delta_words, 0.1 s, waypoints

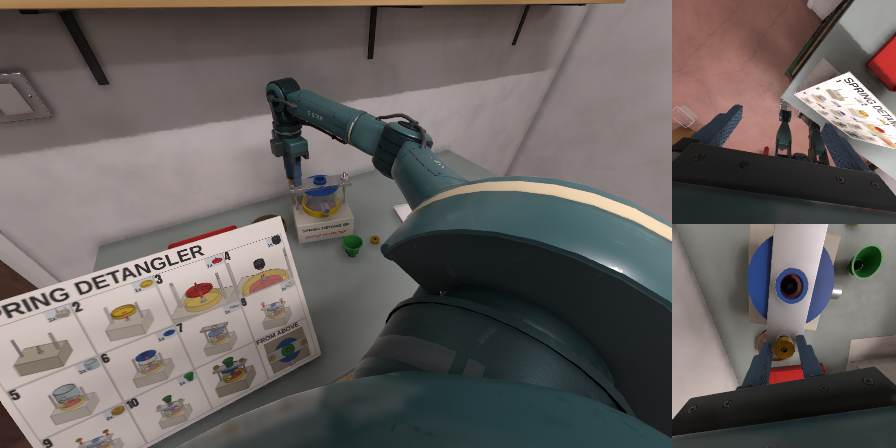R -116 366 605, -1 100 -1, 56 0 -83, 34. L -482 162 9, 0 100 0, 63 0 78, 110. Base. Head -51 41. Camera 552, 0 66 75, 100 0 0

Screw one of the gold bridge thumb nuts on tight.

R up 1 away 1 ccw 51 open 1 L right 0 B500500500 E501500
